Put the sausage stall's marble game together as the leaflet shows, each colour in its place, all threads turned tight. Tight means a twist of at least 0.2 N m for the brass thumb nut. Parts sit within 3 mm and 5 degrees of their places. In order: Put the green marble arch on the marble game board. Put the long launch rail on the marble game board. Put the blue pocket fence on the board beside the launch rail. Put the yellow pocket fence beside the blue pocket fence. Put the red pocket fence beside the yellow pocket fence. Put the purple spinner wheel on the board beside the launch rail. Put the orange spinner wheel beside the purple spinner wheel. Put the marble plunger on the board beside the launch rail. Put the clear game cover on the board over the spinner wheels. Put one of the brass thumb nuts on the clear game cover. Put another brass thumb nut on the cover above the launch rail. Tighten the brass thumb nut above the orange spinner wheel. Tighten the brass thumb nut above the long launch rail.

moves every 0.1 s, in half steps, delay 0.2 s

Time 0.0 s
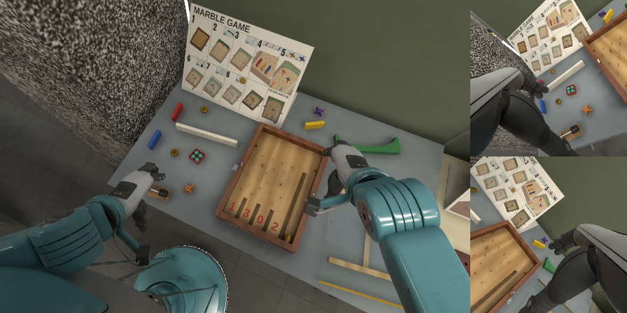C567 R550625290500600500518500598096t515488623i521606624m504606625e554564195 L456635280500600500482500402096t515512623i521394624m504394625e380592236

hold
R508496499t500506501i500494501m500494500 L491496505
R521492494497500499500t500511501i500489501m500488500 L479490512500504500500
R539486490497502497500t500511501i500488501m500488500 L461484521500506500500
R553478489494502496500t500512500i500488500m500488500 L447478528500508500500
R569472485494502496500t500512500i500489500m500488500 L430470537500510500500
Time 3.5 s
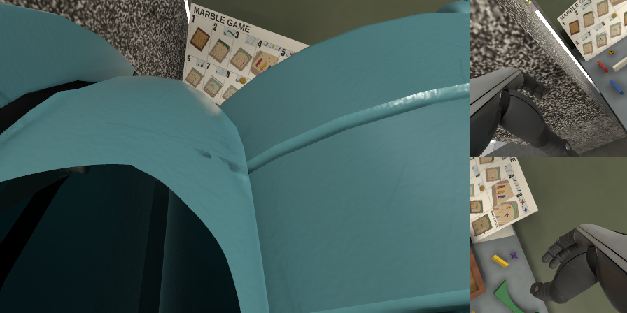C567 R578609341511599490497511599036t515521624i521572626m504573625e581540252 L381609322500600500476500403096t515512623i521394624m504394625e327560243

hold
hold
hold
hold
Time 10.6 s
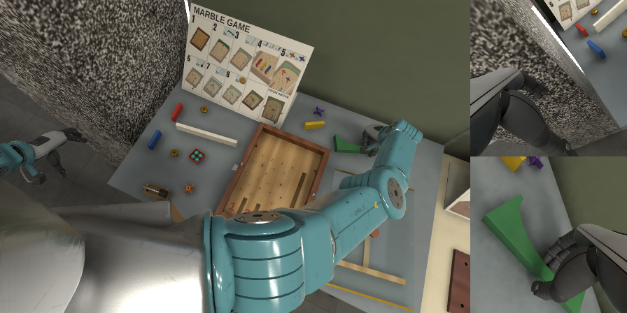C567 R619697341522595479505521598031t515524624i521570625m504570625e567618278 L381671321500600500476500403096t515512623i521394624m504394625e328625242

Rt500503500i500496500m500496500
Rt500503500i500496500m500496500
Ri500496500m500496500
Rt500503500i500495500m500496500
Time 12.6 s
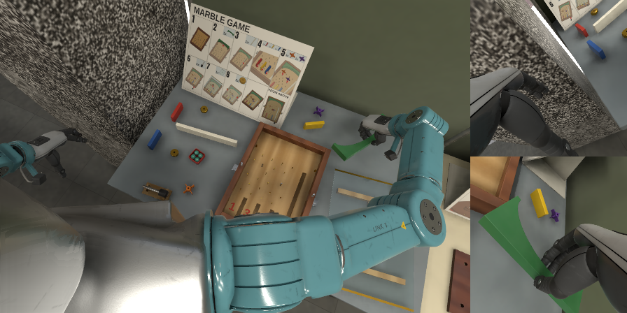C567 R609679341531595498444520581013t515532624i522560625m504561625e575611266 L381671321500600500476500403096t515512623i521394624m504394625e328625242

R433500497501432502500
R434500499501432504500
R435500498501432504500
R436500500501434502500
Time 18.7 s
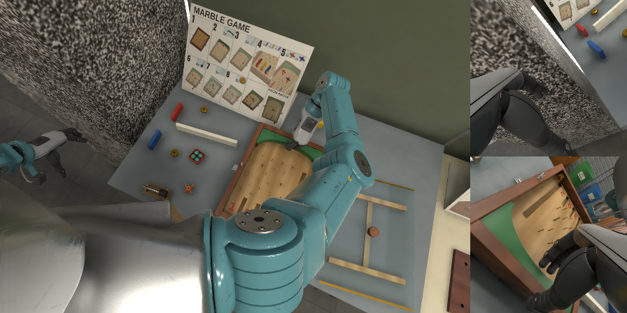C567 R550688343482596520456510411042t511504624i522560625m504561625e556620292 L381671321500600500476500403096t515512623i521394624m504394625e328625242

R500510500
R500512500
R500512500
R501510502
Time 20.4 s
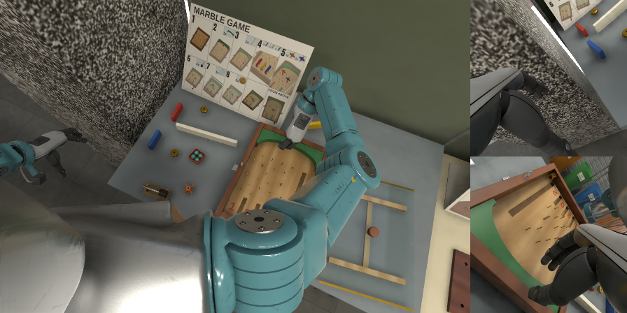C567 R542683343485597518458511410037t515515624i521567626m504568625e557620291 L381671321500600500476500403096t515512623i521394624m504394625e328625242

R375500521497496491500t500504501e433516544
R375500521497496491500t500505499i500498499m500499499
R377500518497496491500t500502500i500501500m500501500
R377498520497496491500i500501500m500501500
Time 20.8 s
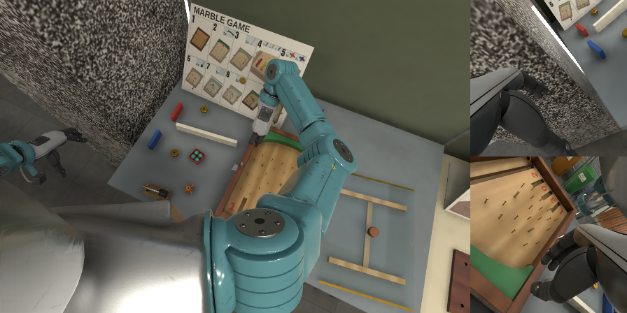C567 R521682347491598516461511408030t515522624i521568626m504568625e547622299 L381671321500600500476500403096t515512623i521394624m504394625e328625242

R385500517497494491500
R395502516498496490500
R411506514499496492500
R428510512500498494500
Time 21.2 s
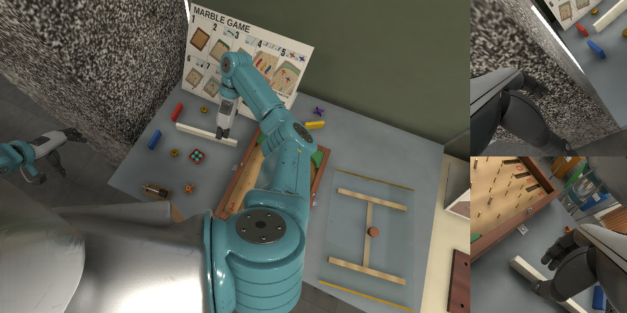C567 R495682351498599513465511407028t515525624i521568625m504569625e528623308 L381671321500600500476500403096t515512623i521394624m504394625e328625242

R453516507e451484518
R475518503499498498500e472486510
R493512503e487492505
R496504501e496498500
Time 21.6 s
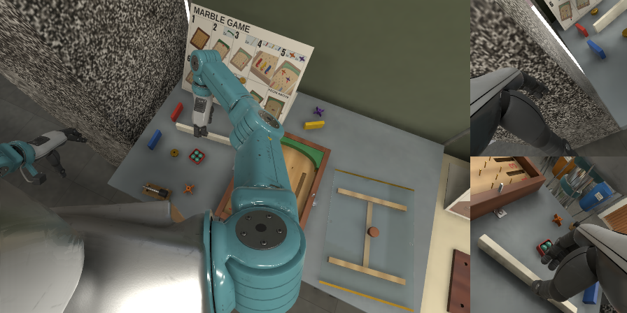C567 R477684354504599511468512406029t515525624i521569625m504569625e512620314 L381671321500600500476500403096t515512623i521394624m504394625e328625242

hold
hold
hold
R500512500t500502500i500499500
R500524500t500508498i500495499m500498499
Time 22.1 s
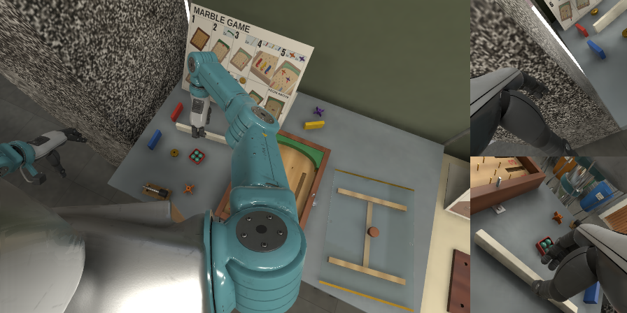C567 R476686355504599511469512406029t515525624i521569625m504569625e510619314 L381671321500600500476500403096t515512623i521394624m504394625e328625242

R500532500502500499500t500503500i500498500m500499500
R500534500t500508498i500495499m500497499
R499530498t500499500i500501500m500500501
R500524500t500497501m500499501
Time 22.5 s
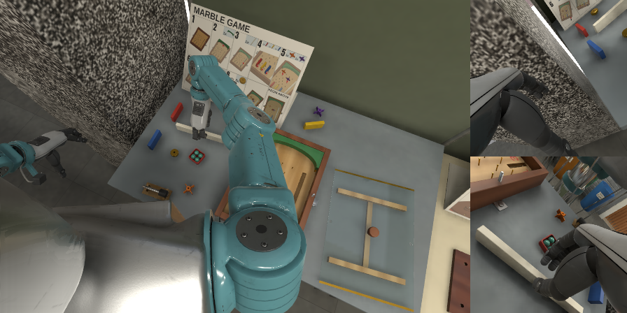C567 R476690355504599512469512406022t515530623i521566625m504568625e508619314 L381671321500600500476500403096t515512623i521394624m504394625e328625242

Rm500500501
hold
R500500500
hold
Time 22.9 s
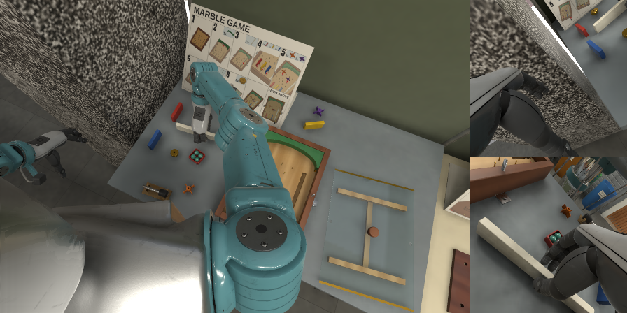C567 R476695354504599512469512406023t515528624i521566625m504567626e504620314 L381671321500600500476500403096t515512623i521394624m504394625e328625242

hold
Rt500506500i500497501m500494500
hold
Rt500506500i500496500m500494500
Rt500505500i500493500m500494500
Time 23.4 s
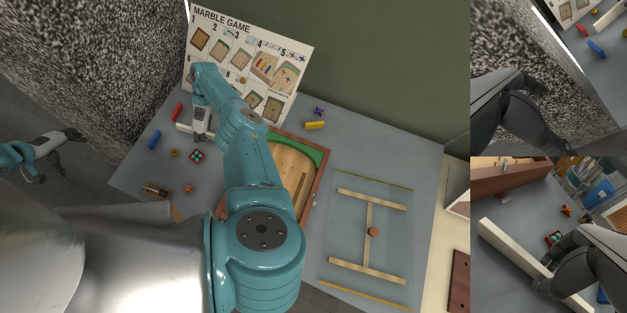C567 R476695354504599512469513406023t515528625i521566625m504566626e504620314 L381671321500600500476500403096t515512623i521394624m504394625e328625242

Rt500505500m500494500
Rt500505500i500494500m500494500
Rt500500499i500493499m500499499
Rt500505498i500496499m500497498
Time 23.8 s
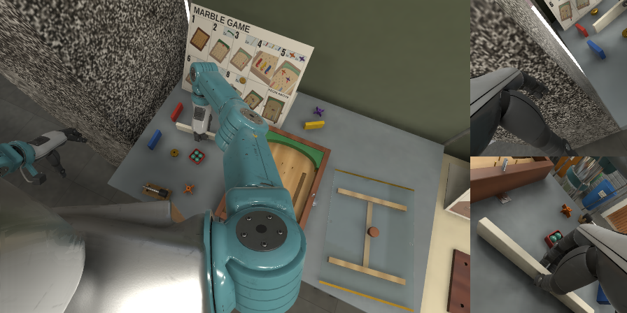C567 R476695354504599512469513406010t515534625i521560626m504559626e504620314 L381671321500600500476500403096t515512623i521394624m504394625e328625242

Rt501513496i500493497m500495497
Rt502520493i499491496m501493497
R500490500t502521492i499489495
R498474501t502520493m501493497
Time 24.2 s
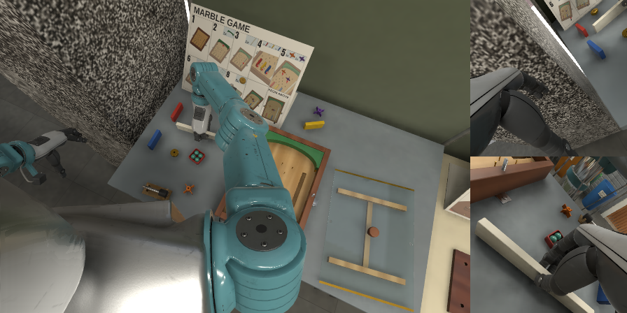C567 R476695354504599512469513406007t515534625i521557626m504557625e504620314 L381671321500600500476500403096t515512623i521394624m504394625e328625242

R500454500500508500500i499488495m500492497
R500436500500520500500t501518494
R515426488502532499500
R536426470503542501500
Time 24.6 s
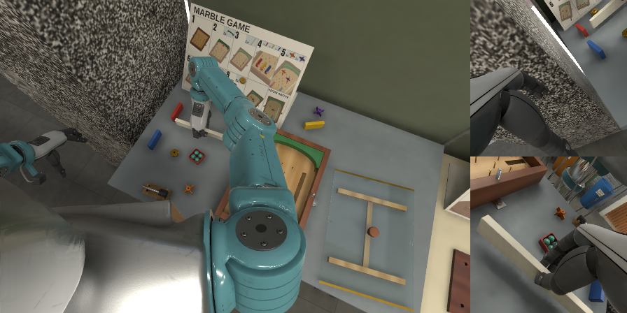C567 R476688355505599512465513407006t516536624i521558625m504557626e509620314 L381671321500600500476500403096t515512623i521394624m504394625e328625242

R560440450502550499500
R579464432502554499500
R592486421502558499500
R599496416501560497500e632502397
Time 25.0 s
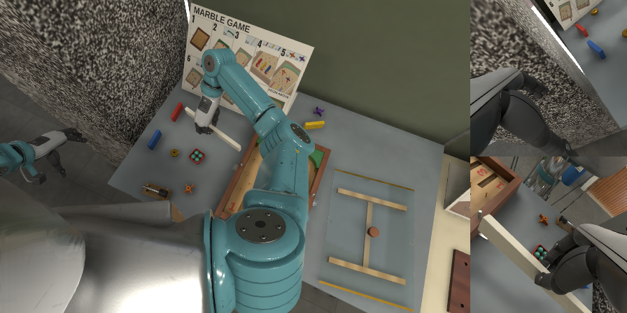C567 R483675349508599513442515420006t516536624i521557625m504557626e529624307 L381671321500600500476500403096t515512623i521394624m504394625e328625242

R599500416499560498500
R599502416499558498500
R598502419501556497500
R595500422501556497500
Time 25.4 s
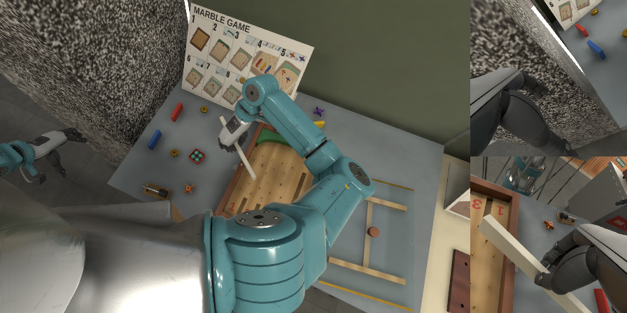C567 R503673332515598510414518452006t516536624i521557625m504557626e557625286 L381671321500600500476500403096t515512623i521394624m504394625e328625242

R588500427499552498500
R575500438499544498500
R562502449499536498500
R553502454499532498500e514320527
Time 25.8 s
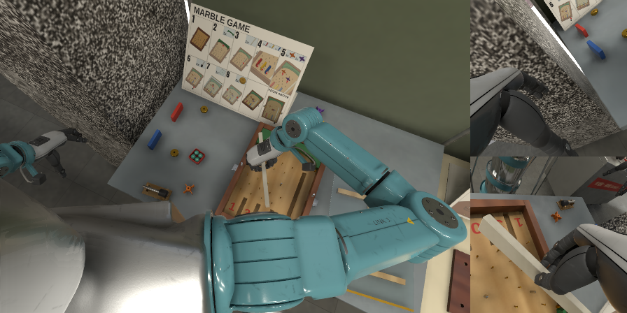C567 R525673313520598503402520494006t516536624i521557625m504557626e577607263 L381671321500600500476500403096t515512623i521394624m504394625e328625242

R560506450499536498500e494328541
R575512442499544496500
R573526445500544496500
R553542459500538496500
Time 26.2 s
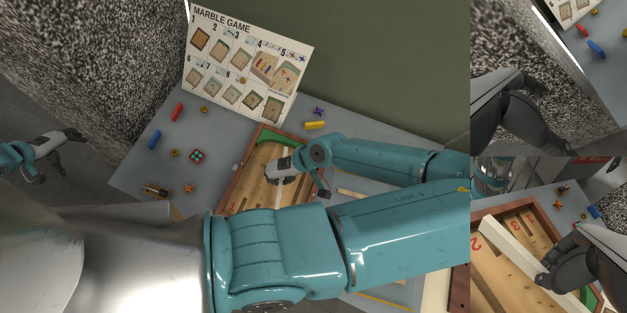C567 R537674302521598497404521519006t516536624i521557625m504557626e582572265 L381672321500600500476500403096t515512623i521394624m504394625e328625242

R530546478499524498500
R512538491500510500500
R504524499e502520506
Re500510504
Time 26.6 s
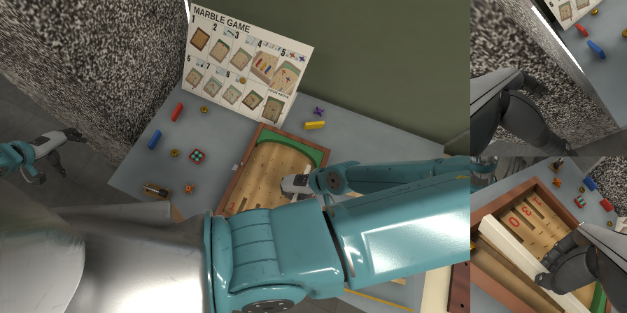C567 R546682294522597492412523541006t516536624i521557625m504557626e581566266 L381671321500600500476500403096t515512623i521394624m504394625e328625242

hold
hold
R500500500
hold
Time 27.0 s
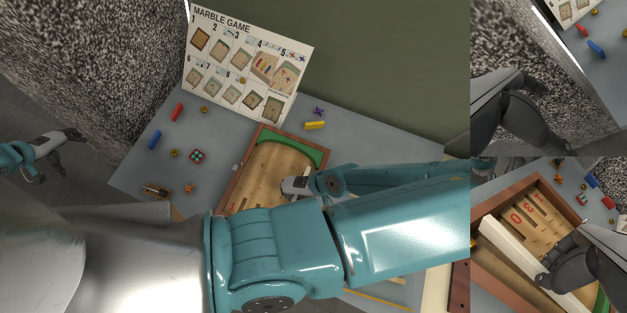C567 R547684294522597492412523541006t516536624i521557625m504557626e581569266 L381671321500600500476500403096t515512623i521394624m504394625e328625242

R500500500501496497500
R498498501500494496500
R498498501500492496500
R500500500500492496500
R500506500
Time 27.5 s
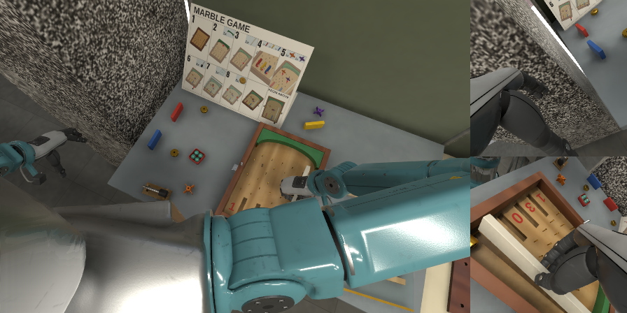C567 R546684294524597493411525539006t516536624i521557625m504557626e581568267 L381671321500600500476500403096t515512623i521394624m504394625e328625242

R500510500
R500510500
R501510497
R503510497
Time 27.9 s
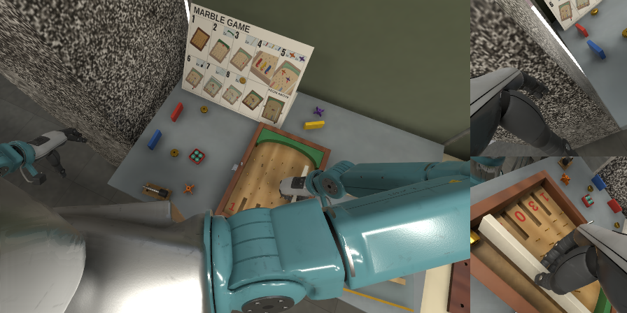C567 R547686294526596494411526536006t516536624i521557625m504557626e581570266 L381671321500600500476500403096t515512623i521394624m504394625e328625242

R502512495
R499512498502500499500
R499512498
R499510498
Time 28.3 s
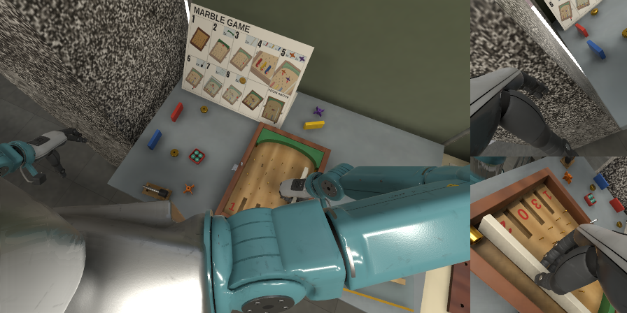C567 R547688293526596494411526536006t516536624i521557625m504557626e582573265 L381671321500600500476500403096t515512623i521394624m504394625e328625242

R499508498
R496506500t500519493
R494504500499500503500
R497502497501500508500
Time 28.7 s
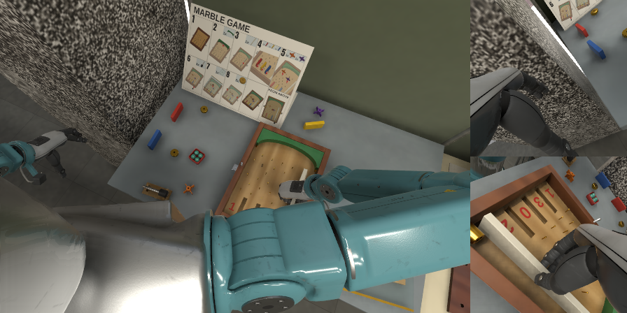C567 R547690293526596494411526536006t516536624i521557625m504557626e582576264 L381671321500600500476500403096t515512623i521394624m504394625e328625242

R503500497504500511500
R505500496504500511500
R507502495504500511500
R505504496506500515500
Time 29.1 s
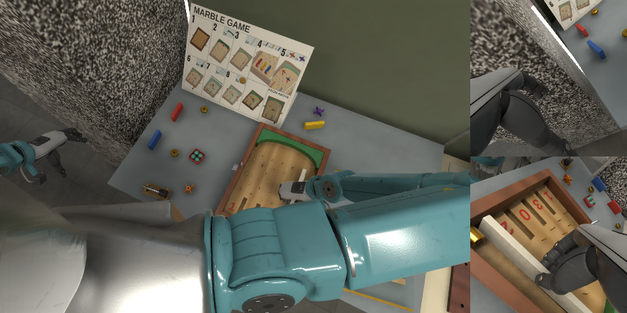C567 R546691292521598496409521537006t515536624i521557625m504557626e582575264 L381671321500600500476500403096t515512623i521394624m504394625e328625242

R507504495506500515500
R506506498506500515500
R504508499504500511500
R502508499
